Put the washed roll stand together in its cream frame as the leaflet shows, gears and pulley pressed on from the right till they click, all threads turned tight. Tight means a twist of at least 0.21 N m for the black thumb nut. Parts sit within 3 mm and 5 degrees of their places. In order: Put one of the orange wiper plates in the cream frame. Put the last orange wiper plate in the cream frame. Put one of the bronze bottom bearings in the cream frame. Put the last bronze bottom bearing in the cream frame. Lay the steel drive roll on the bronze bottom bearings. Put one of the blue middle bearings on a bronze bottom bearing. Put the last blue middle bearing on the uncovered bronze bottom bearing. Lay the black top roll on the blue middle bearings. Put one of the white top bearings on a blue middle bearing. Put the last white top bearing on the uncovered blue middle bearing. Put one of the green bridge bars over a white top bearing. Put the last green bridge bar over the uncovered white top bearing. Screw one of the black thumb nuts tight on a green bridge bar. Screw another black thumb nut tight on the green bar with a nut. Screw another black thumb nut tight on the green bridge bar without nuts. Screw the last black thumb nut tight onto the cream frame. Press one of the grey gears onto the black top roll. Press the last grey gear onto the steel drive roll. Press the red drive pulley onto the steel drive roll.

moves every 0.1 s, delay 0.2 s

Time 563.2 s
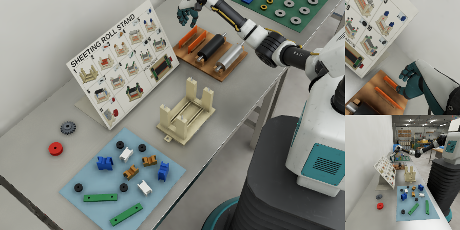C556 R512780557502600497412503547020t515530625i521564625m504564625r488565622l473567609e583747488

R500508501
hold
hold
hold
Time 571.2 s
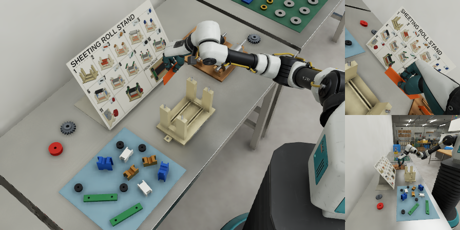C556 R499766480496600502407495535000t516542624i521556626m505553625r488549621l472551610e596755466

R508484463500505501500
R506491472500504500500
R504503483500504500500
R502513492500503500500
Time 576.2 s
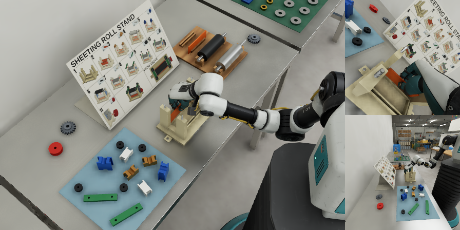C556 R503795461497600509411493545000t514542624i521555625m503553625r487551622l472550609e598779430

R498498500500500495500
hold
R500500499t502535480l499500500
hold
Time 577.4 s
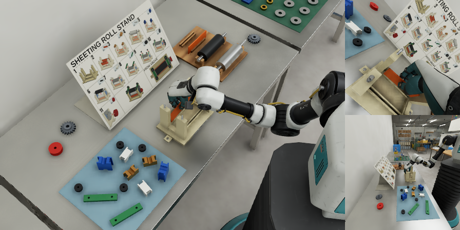C556 R503793461507600502411506546000t514541624i521555625m503553625r487551622l472550609e592777434

hold
hold
hold
R500499499501501499500
R499500498501504498500
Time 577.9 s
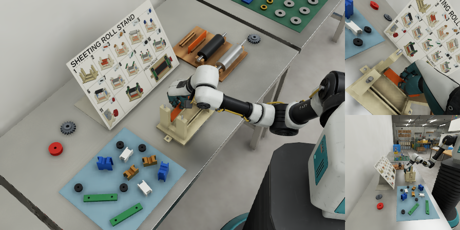C556 R503793461508600502411507545000t514541624i521555625m503553625r487551622l472550609e592777435

R498501498501504497500
R499502498
R499502499
R498501501
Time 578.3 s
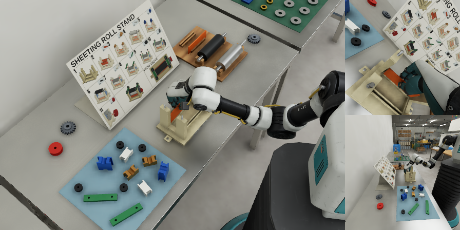C556 R503794461511599502413509549000t514541624i521555625m503553625r487551622l472550609e589777431

R498500501502500501500
R501500498504500504500
R504501495505500507500
R504502494505500509500
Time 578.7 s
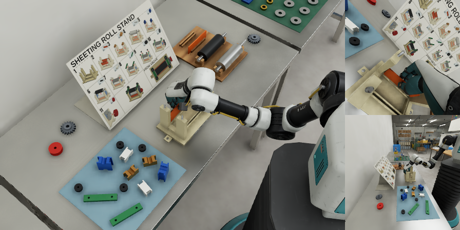C556 R502795461509599505413506549000t514541624i521554625m503553625r487551622l472551609e590778430

R504503496503499508500
R503504498499499506500
R502504499497500505500
R502505500496500503500
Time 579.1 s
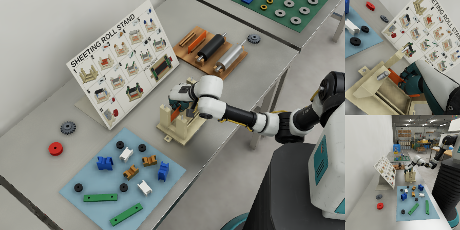C556 R503796460499600508413495548000t514541624i521555625m503553625r487551621l472550609e597780429

R502504500497500502500
hold
hold
Rt502534482i498475486r501496498l501500500
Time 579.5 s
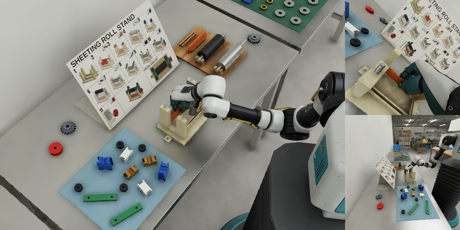C556 R504798461495600504413494549000t514541624i521555625m503553625r487551621l472550609e601779432

Rt500517493i499487494m501496498r501498499
R500499499t500499500i501500500m500501500r500501500l499500500
Rt500498500i500502500m500502500r500502500l499503500
Rt500496500i500504500m499504500r500504500l499505500
Rt500490500i500510500m500510500r500511500l500515500
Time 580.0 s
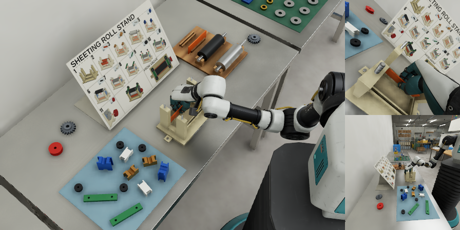C556 R504798461495600504413494549001t515539624i522556626m503554625r487552621l472551609e601779432

Ri500509500m500508500r500509500l500510500
Rt500494500i499504500m501505500r500507500l500507500
Rt500499500i499499500r500503500l501503500
R501491499
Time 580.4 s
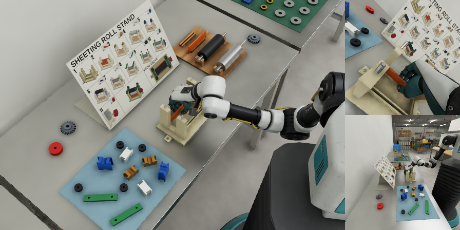C556 R504798461495600504413494549019t515530624i522565626m503563625r487562621l471563609e601779432

R501479499
R500465499l500501500
R499454499
R500449499
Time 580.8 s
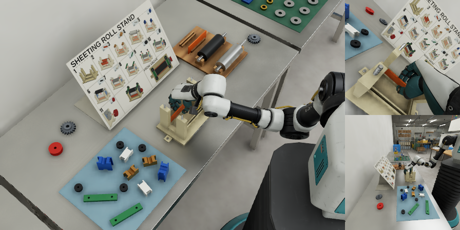C556 R504793461495600504413494549018t515530624i521563626m504563625r487564621l472565609e599778434

R500447499
R500454498
R500463498
R500476499
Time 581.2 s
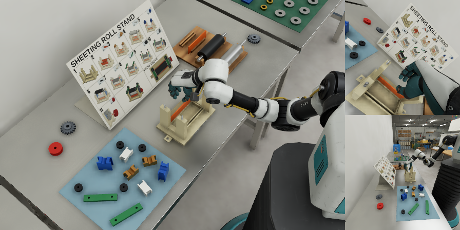C556 R504774461495600504413493549018t515530624i521563626m504563625r487564621l472566609e590774440

R501488499
hold
hold
hold
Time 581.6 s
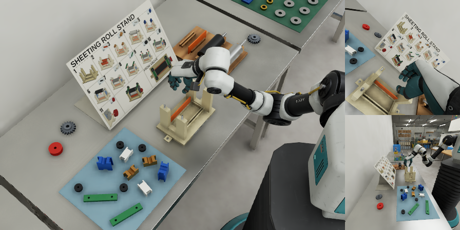C556 R504766461495600504413494549018t515530624i521563626m504563625r487564621l472566609e587772442

R498501513500501497500t500499500i500501500m500501500r500501500l500501500
R496503529499503495500
R496504545499504492500
R498503553499505492500
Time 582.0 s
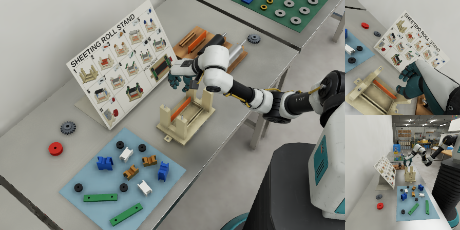C556 R503767466499600504414497550019t515530624i521564626m504564625r487564621l472567609e587769447

R502501558499504492500
R506499558500503494500
R510498553500502496500
R512497548500501498500
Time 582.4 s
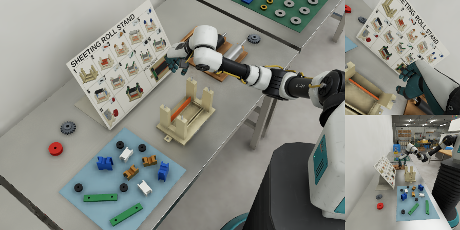C556 R503768489511599502417508555020t515529624i521564626m504564625r487565621l472567609e588757463

R511498537500501499500
R510498531500501499500
R511500533498502499500
R515500542497503500500
